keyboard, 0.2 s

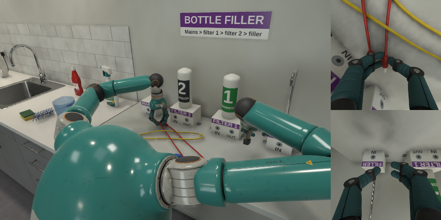R 331 490 727, 44 73 53, -81 7 58, 22, tips 0 -20 145, 12 19 146, -12 19 146. L -66 593 1017, 0 100 1, -89 0 -45, 8, tips 0 12 144, 12 -12 146, -12 -14 146. Base. Camera 628, -3 46 89, 100 6 0

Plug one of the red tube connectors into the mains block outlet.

L> a12 r23 w9 i6 e7 l5 x8
